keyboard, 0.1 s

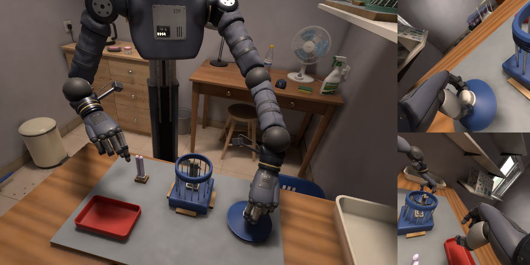R -181 407 459, 36 91 -19, 55 -38 -74, 17, tips 15 24 125, 16 69 126, 6 44 75, -10 40 66, -21 39 59. L 186 540 390, 0 100 0, 33 0 94, 30, tips 15 -21 124, 24 -65 126, 6 -66 125, -10 -43 56, -22 -42 51. Base. Camera 614, 4 57 82, 100 -6 0

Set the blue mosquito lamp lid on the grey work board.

R> d7 w1 i1 e1 j1 L> x15 thumb -1 10 2 index 1 -5 1 middle 0 -4 1
